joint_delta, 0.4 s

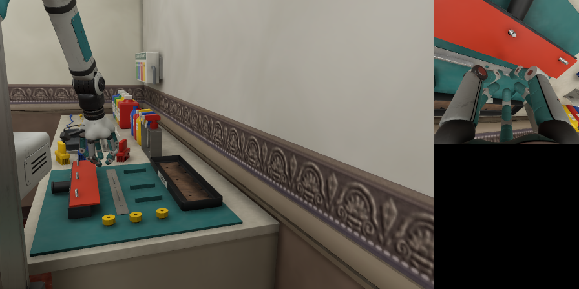R joints 14 33 114 1 18 2, 590 -131 103, 26 -6 -96, 92 -28 26, 30, tips 0 -23 147, 21 -7 146, 13 19 146, -13 18 147, -22 -7 146. Torso joints 739. Camera -502 -309 411, 96 -17 -23, -17 -99 3

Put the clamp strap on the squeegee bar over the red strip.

R521609335499681245501t500500500i500500500m500499500r500500500l501500500
